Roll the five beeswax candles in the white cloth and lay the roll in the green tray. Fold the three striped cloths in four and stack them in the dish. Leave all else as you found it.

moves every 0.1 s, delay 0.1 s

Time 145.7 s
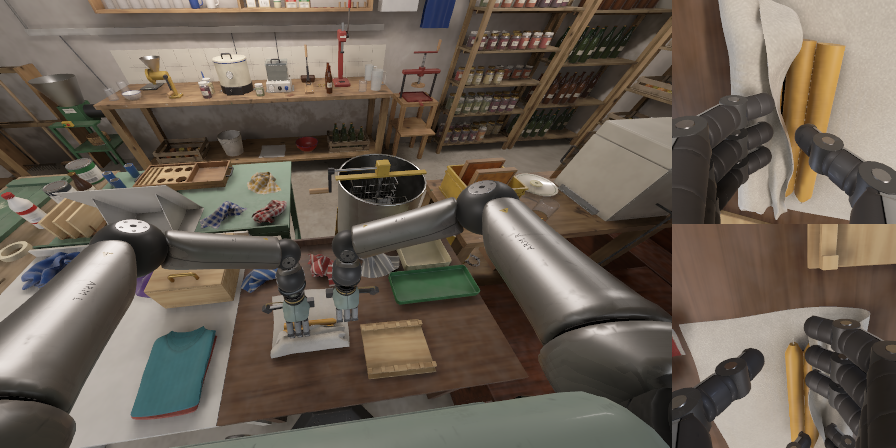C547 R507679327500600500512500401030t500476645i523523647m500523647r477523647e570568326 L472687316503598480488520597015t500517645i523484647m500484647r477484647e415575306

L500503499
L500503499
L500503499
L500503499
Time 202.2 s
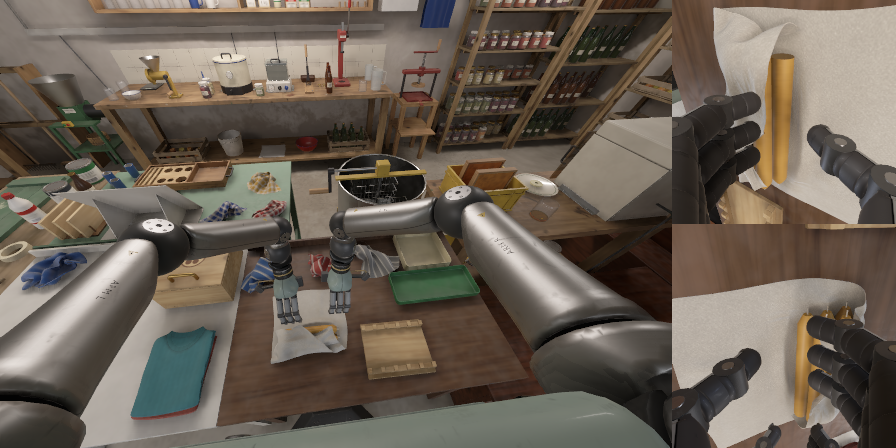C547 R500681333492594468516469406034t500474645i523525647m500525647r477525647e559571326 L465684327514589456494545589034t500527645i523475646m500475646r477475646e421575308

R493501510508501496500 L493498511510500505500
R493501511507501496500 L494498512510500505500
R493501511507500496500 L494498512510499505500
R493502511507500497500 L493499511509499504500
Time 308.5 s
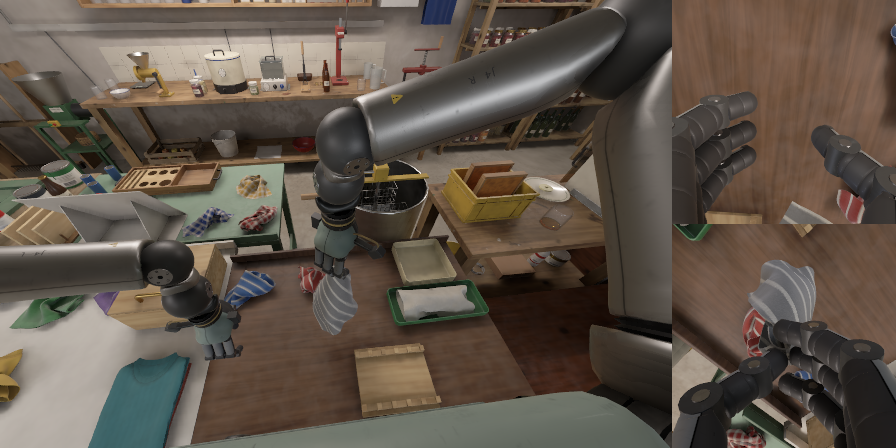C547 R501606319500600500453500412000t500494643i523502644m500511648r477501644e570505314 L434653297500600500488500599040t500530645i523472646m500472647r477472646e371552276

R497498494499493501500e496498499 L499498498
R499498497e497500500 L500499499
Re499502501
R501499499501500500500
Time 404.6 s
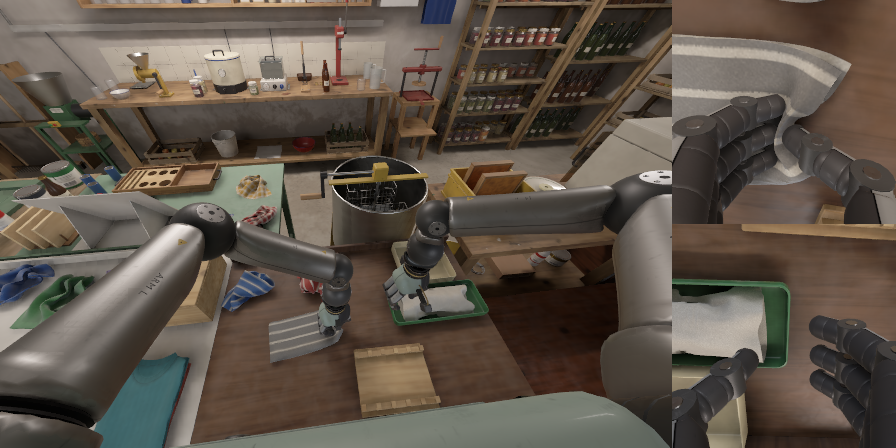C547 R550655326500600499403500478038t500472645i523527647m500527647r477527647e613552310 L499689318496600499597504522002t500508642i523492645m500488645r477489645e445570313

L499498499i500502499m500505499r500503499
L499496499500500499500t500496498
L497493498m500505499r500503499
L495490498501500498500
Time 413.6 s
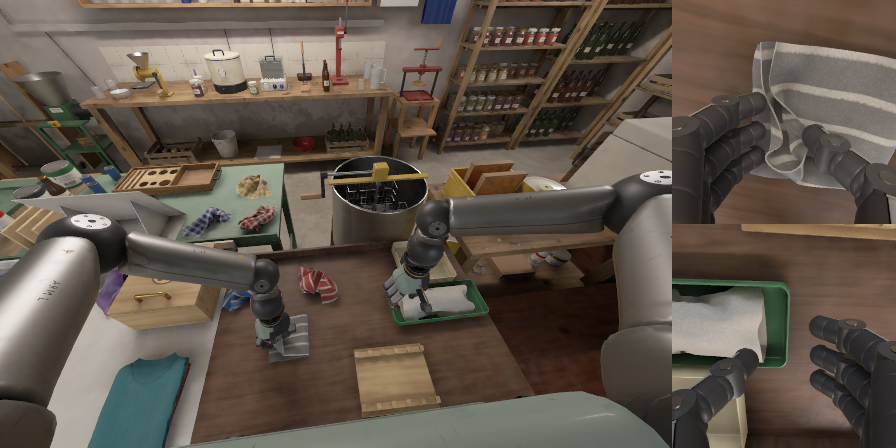C547 R550655326501600499403500478038t500472645i523527647m500527647r477527647e614552310 L455685308491600498597509522026t500523645i523479647m500479647r477479647e403569303

L494499498
L492499498
L491499497
L490500496
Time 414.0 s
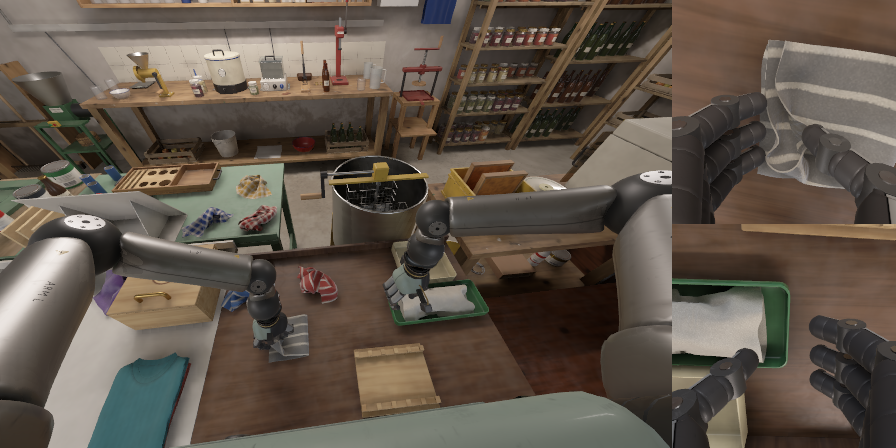C547 R550655326501600499403500478038t500472645i523527647m500527647r477527647e614552310 L452685307491600498597509522026t500523645i523479647m500479647r477479647e401568302

L489500496
L490499497
L489499497
L489499497
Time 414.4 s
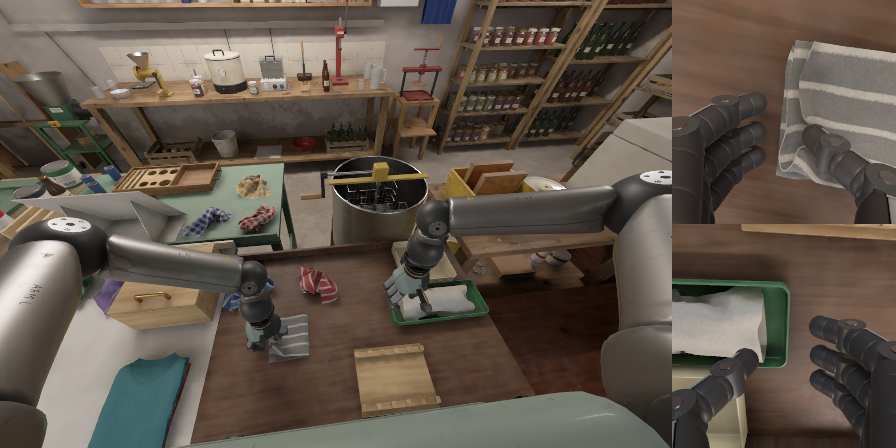C547 R550655326501600499403500478038t500472645i523527647m500527647r477527647e614552310 L448685306491600498597509522026t500523645i523479647m500479647r477479647e397567300

L490498497
L490497497
L492495498
L493493498
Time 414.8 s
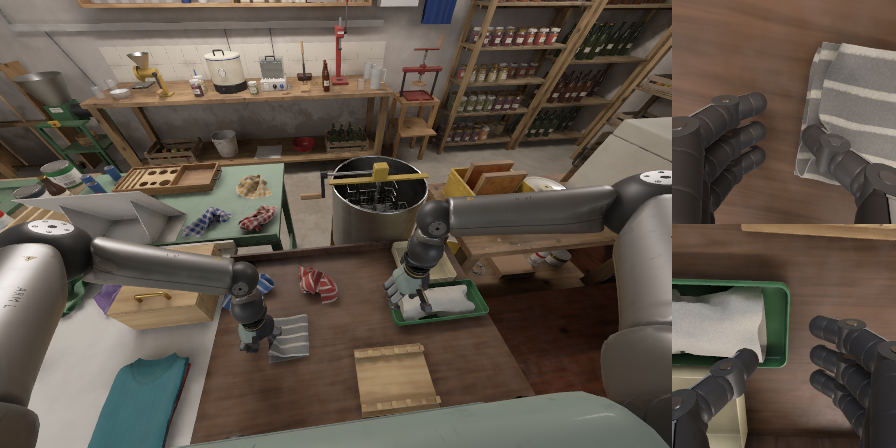C547 R550655326501600499403500478038t500472645i523527647m500527647r477527647e614552310 L444684305491600498597509522026t500523645i523479647m500479647r477479647e393566297

L494491498
L495490498
L496490498
L496490498
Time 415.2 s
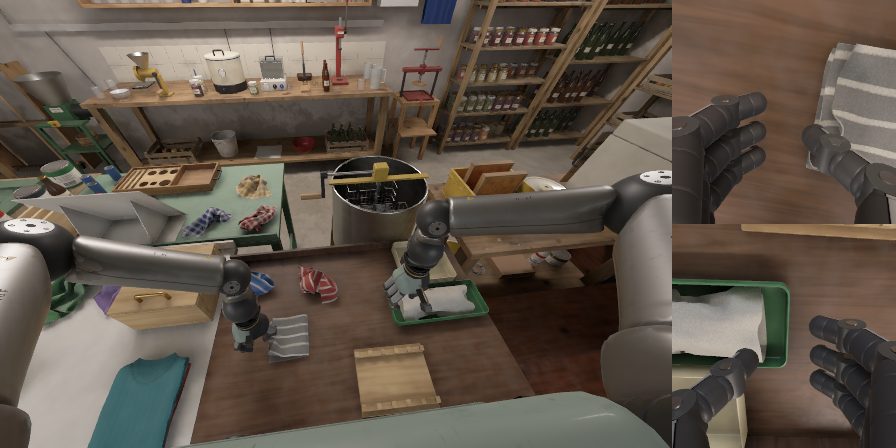C547 R550655326501600499403500478038t500472645i523527647m500527647r477527647e614552310 L441680305491600498597509522026t500523645i523479647m500479647r477479647e390563296

L496490498
L496490498
L496490499
L496490498e495491498
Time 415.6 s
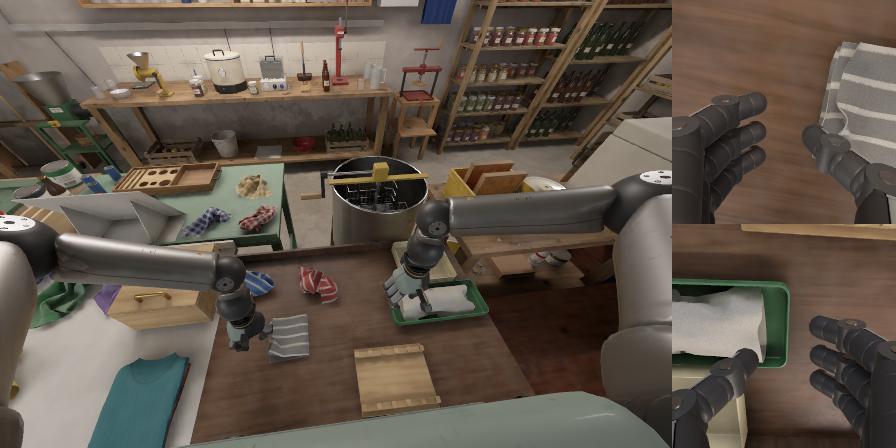C547 R550655326501600499403500478038t500472645i523527647m500527647r477527647e614552310 L440676304491600498597509522026t500523645i523479647m500479647r477479647e388560294

L496491498e496490499
L496492499500500500500
L497494499
L498496499
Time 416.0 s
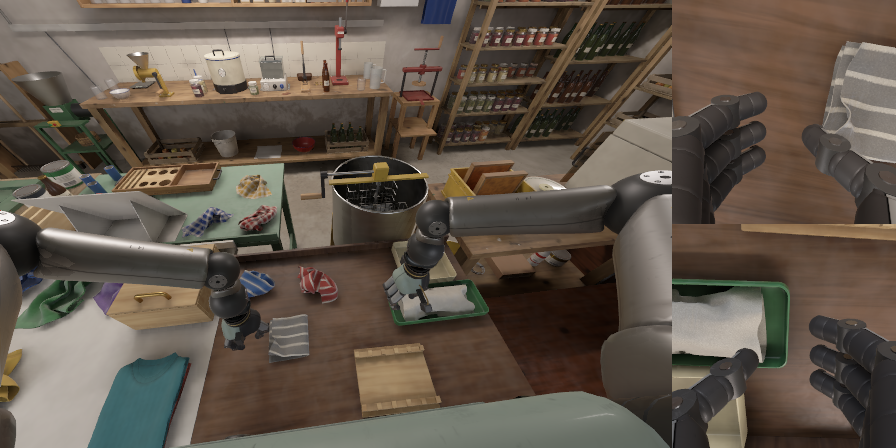C547 R550655326501600499403500478038t500472645i523527647m500527647r477527647e614552310 L438673304491600498597509522026t500523645i523479647m500479647r477479647e386557293

hold
L500499499
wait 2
R495500498t500502500i500499500r500499500 L499498499500499500500t500503500i500497500m500497500r500496500
R490501497t500505498i500498499m500498499r500497499 L497496499500498499500t500506500i500494500m500494500r500494500
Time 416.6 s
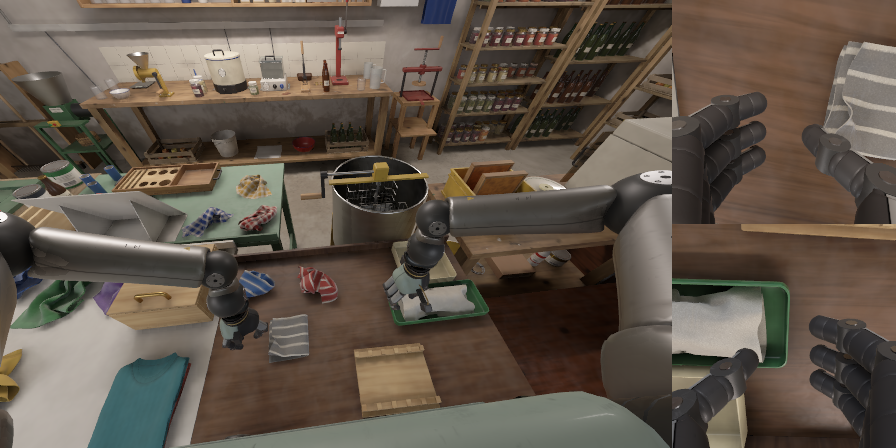C547 R550655326501600499403500478038t500472645i523527647m500527647r477527647e613553310 L438672304491600498597509522026t500523645i523479647m500479647r477479647e386556293

R483502495500501501500t500502500i500498500m500499500r500498500 L495495500500497499500r500494500
R476503494t500503499m500499500 L494494500501495499500
R471504493t500505499i500498500m500498500r500498500 L493492500501494500500
R468505493501501501500t500500501i500500501m500501500r500499500 L492491501500493500500
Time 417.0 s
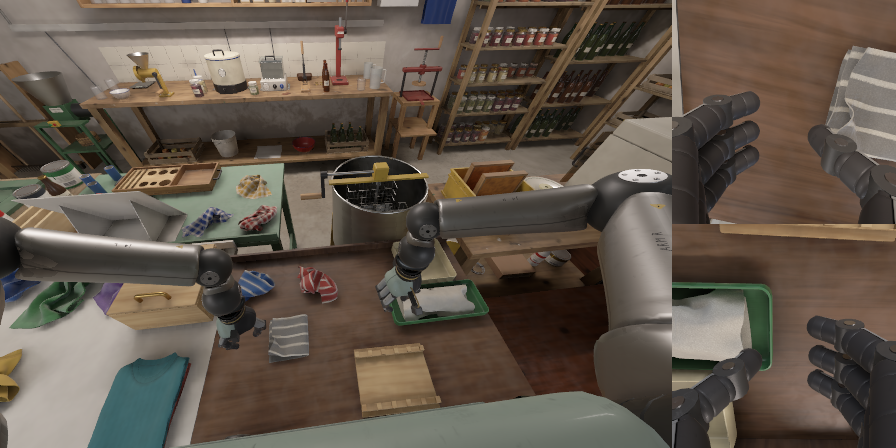C547 R541656324500600499402500479034t500475645i523525647m500526646r477525647e606555315 L435670304493600498596507528037t500528645i523473647m500473647r477473647e382555290

R468505493t500499500i500499500m500499500e471504516 L492491501500493499500
R467505493500501501500m500499500 L492491501501493499500
R467505493500501501500 L492491500501493499500
R468505493t500499500 L492491500500494499500
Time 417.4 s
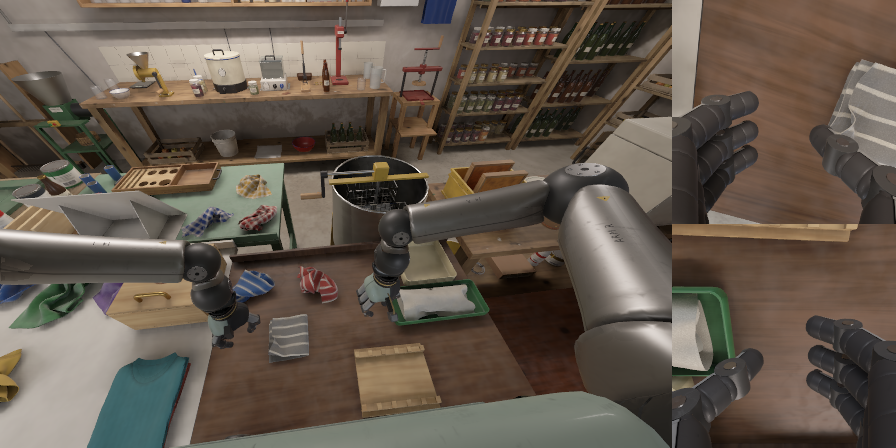C547 R527658321499600499402498480033t500475645i523524647m500525646r477524647e593557322 L432665305494600498592506538038t500528645i523473647m500473647r477473647e378552286

R468505492500501501500 L493491501500493499500
R468505493 L493491501501493499500
R467505493500501501500 L493491501501493500500
R467505493501501501500 L492491501501493500500
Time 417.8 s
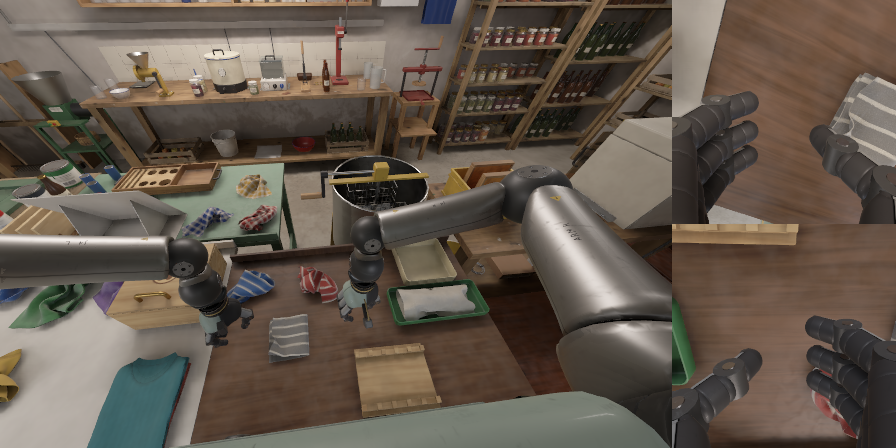C547 R512661318498600499402498481033t500474645i523524647m500524646r477524647e579561326 L429662306496600498588504548038t500528645i523473647m500473647r477473647e375550281

R469505493501501501500e470505505 L493491501500493499500
R468506492500501501500 L493491500500493499500
R468505493500501501500 L493491500501494499500
R468505493 L493491501501494500500
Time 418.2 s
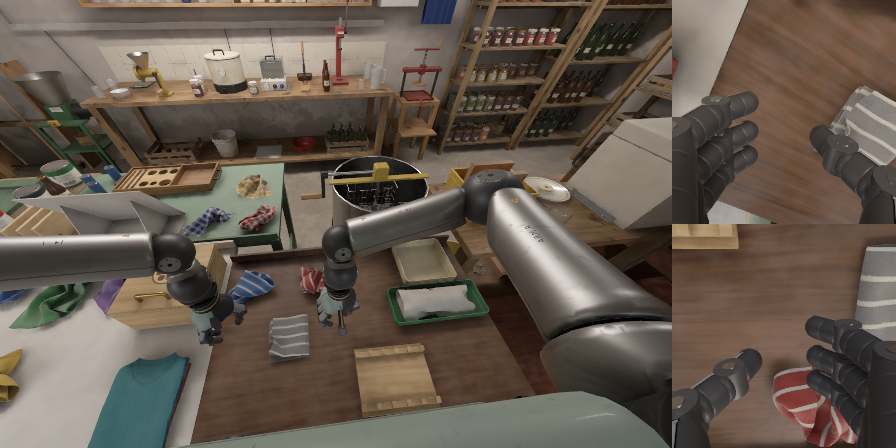C547 R498664315497600499401497483033t500474645i523524647m500524646r477524647e565565327 L425658306498600499582503557038t500528645i523473647m500473647r477473647e371549276

R469505493500501502500 L493491501500493500500
R469506493 L493491501500493499500
R471510494501501501500 L493490501501493499500
R473515494e471510495 L494490501501493499500
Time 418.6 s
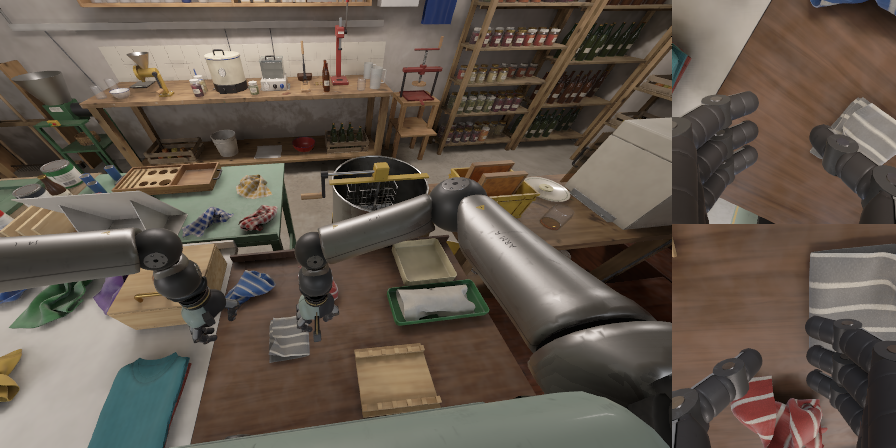C547 R483667312495600499401495484033t500474645i523524647m500524646r477524647e552569326 L422655307499600499576501565038t500528645i523473647m500473647r477473647e369547272

R481519496e478509495 L494492500500494500500
R488520498e486512495 L495493500500495500500
R493517499 L497494501500496500500
R496511499 L498495500500497500500
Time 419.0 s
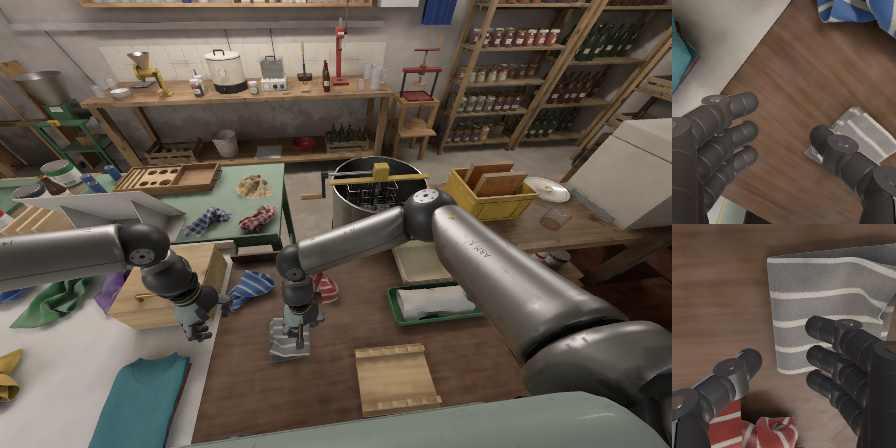C547 R475675311495600499401495485033t500474645i523524647m500524646r477524647e544574324 L419652308500600500570500572038t500528645i523473647m500473647r477473647e367546269

R498505499
hold
hold
hold
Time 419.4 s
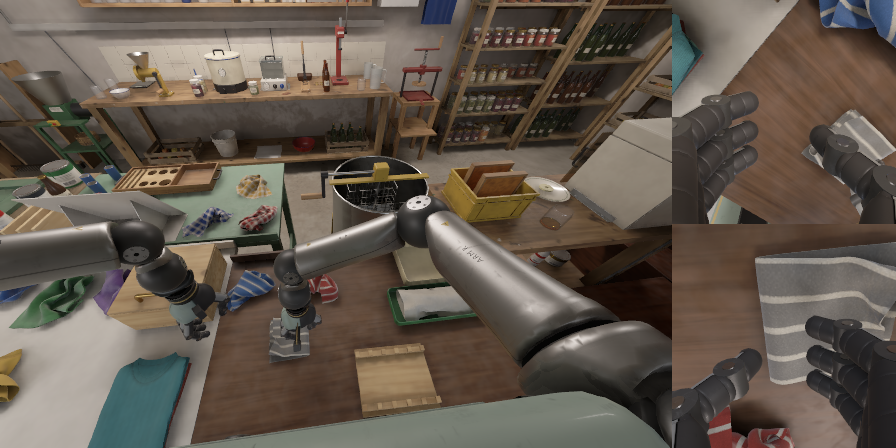C547 R474678311495600500401495485033t500474645i523524647m500524646r477524647e543575324 L418651308500600499568500573038t500528645i523473647m500473647r477473647e367546268

hold
R502499499
R503499499 L502499499
hold
hold
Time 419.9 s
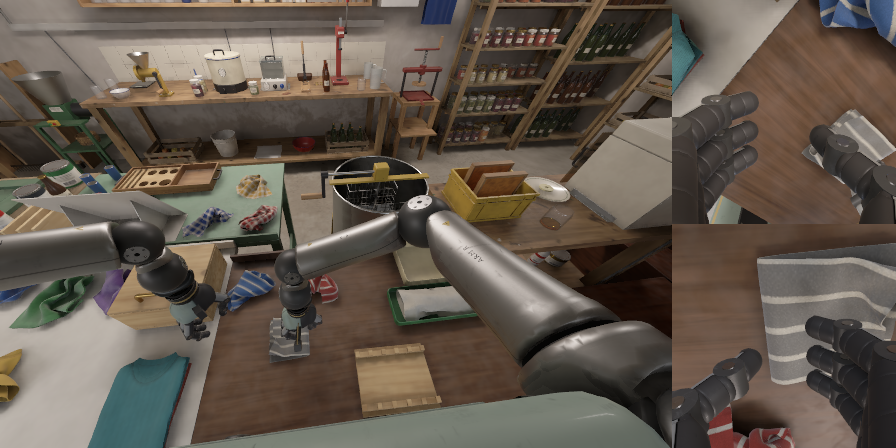C547 R475677311495600500401495485033t500474645i523524647m500524646r477524647e544575324 L419651308500600499568500573038t500528645i523473647m500473647r477473647e367546269

hold
R501501499
R501503499
R501504498
R501505498
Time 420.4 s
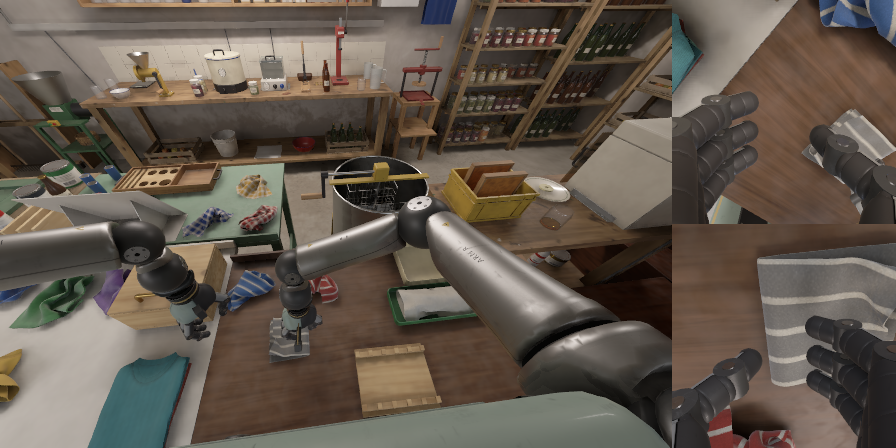C547 R475679311495600500401495485033t500474645i523524647m500524646r477524647e544576323 L419651308500600499568500573038t500528645i523473647m500473647r477473647e367546269

R501507498500501500500
R501509498
R501509498
R500508499500501501500
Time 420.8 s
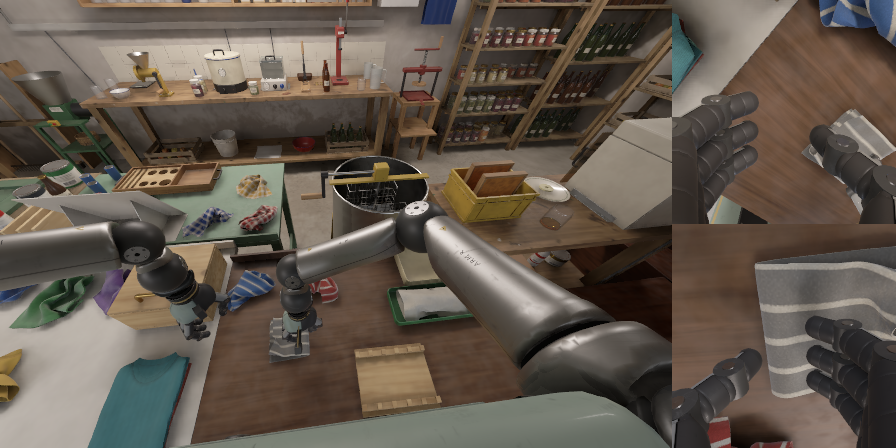C547 R475683310495600499401495486033t500474645i523524647m500524646r477524647e543578323 L419651308500600499568500573038t500528645i523473647m500473647r477473647e367546269

R500507499
R501507499500500500500
R501505499
R501502499
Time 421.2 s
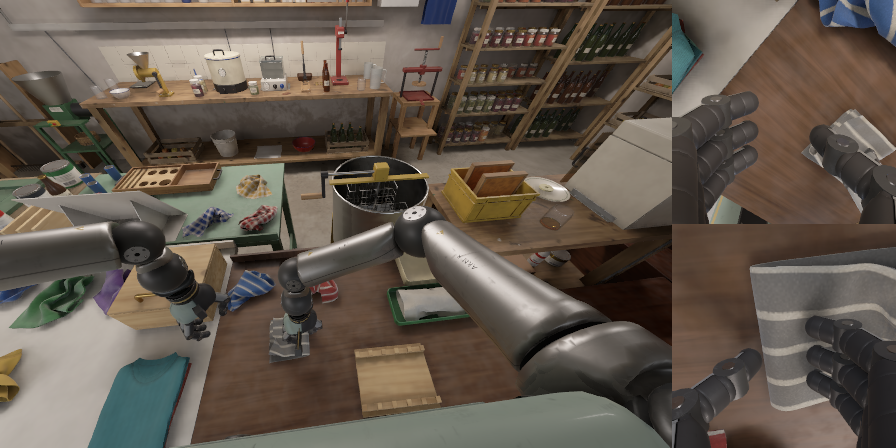C547 R474686310495600499401495486033t500474645i523524647m500524646r477524647e543580322 L419651308500600499568500573038t500528645i523473647m500473647r477473647e367546269

R502501499
hold
hold
hold
hold
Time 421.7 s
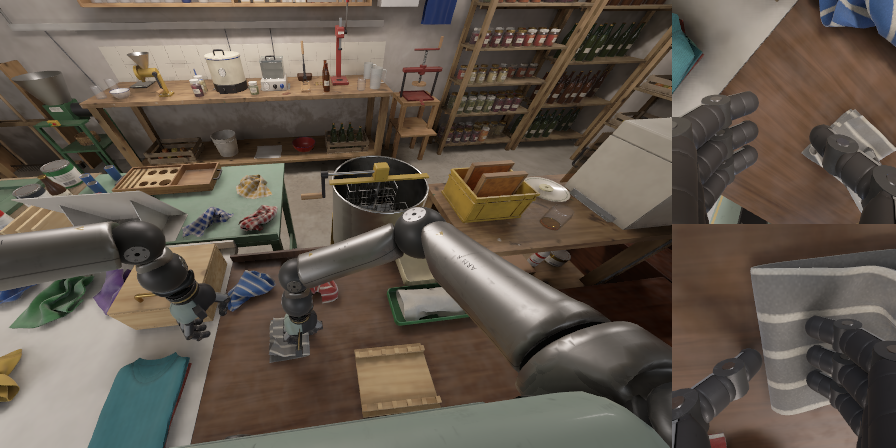C547 R475686310495600499401495486033t500474645i523524647m500524646r477524647e543580322 L419651308500600499568500573038t500528645i523473647m500473647r477473647e367546269

R500501499
R500502499
R501503499
R501503499
R501503499i500501500r500501500
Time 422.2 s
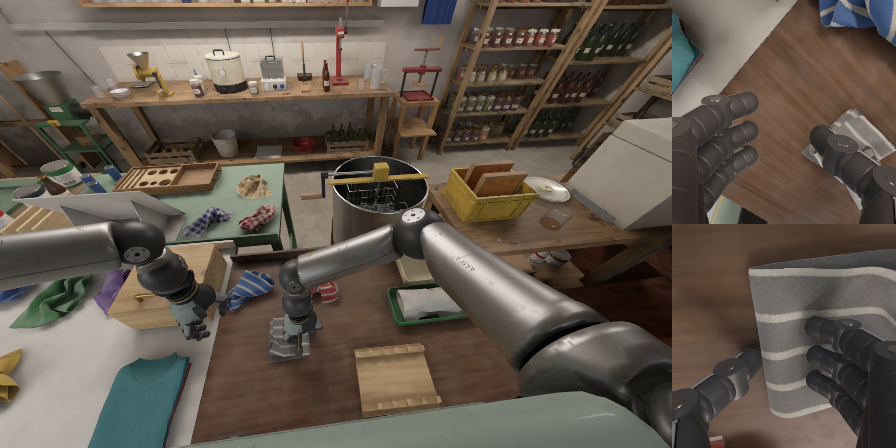C547 R474687310494600499401494486032t500474645i523523646m500524646r477523646e543581322 L419651308500600499568500573038t500528645i523473647m500473647r477473647e367546269

hold
Rr500502501
Rm500501501
Ri500502501
hold
Rr500503501
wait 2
Rt500501500i500501500m500499500r500501500
R501502499t500504499i500499500m500498500r500498500
R500502499t500507498i500497499m500496499r500497499
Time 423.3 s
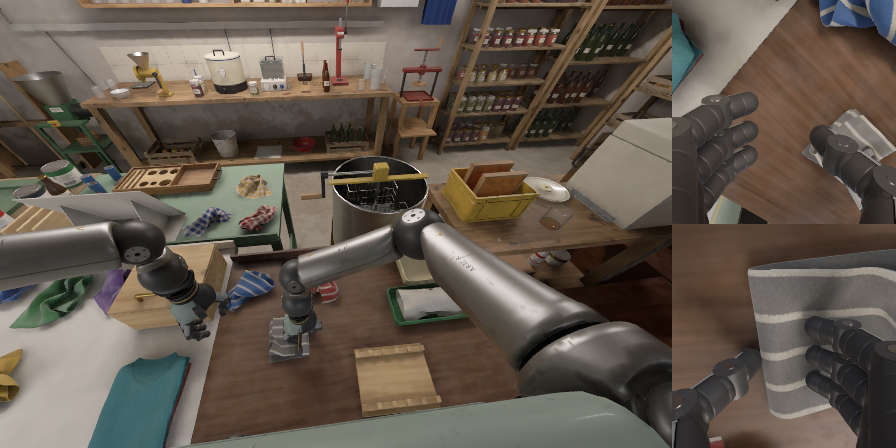C547 R474687311494600499401494486032t500474645i523523646m500523646r477523646e543581322 L418651308500600499568500573038t500528645i523473647m500473647r477473647e367546269

R499502499t500510497i500495499m500495499r500495499
Rt500507499i500497500r500497500
R500501499t500507499i500496500m500496500r500496500
R500502499t500505499m500496500
